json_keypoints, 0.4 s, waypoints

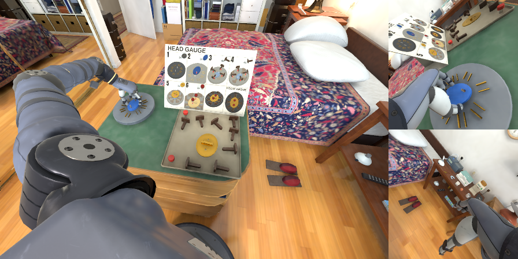R 539 -211 294, -1 0 -100, 80 -60 0, 96, tips 15 -12 123, 21 106 124, 4 106 125, -13 107 122, -28 104 102. L 372 680 38, 0 0 -100, -67 74 0, 32, tips 15 -14 124, 15 -77 125, 6 -45 62, -10 -42 56, -22 -42 51. Base. Camera 109 50 554, 49 41 -77, 64 -77 0
{"right": {"points": [540.1, -211.3, 413.9, 493.2, -176.4, 294.2, 585.7, -246.4, 293.7], "thumb": [14.9, -12.0, 123.1], "index": [21.1, 105.7, 124.2], "middle": [3.9, 106.3, 125.3], "ring": [-12.5, 106.7, 121.6], "little": [-28.2, 104.4, 102.2]}, "left": {"points": [372.5, 679.9, 157.9, 354.4, 699.0, 38.0, 389.7, 660.2, 37.9], "thumb": [15.1, -13.6, 124.4], "index": [15.1, -77.2, 125.3], "middle": [6.3, -44.8, 62.3], "ring": [-10.0, -42.3, 56.2], "little": [-21.7, -41.6, 51.2]}, "base": [0.0, 0.0, 0.000]}

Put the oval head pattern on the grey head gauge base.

{"right": {"points": [540.0, -211.4, 413.9, 493.2, -176.5, 294.1, 585.7, -246.5, 293.7]}, "left": {"points": [372.7, 680.1, 153.3, 359.6, 693.7, 33.3, 384.9, 666.1, 33.3], "thumb": [15.3, -28.1, 123.0], "index": [16.1, -63.2, 123.2], "ring": [-10.5, -41.8, 56.6], "little": [-21.1, -40.8, 51.9]}}
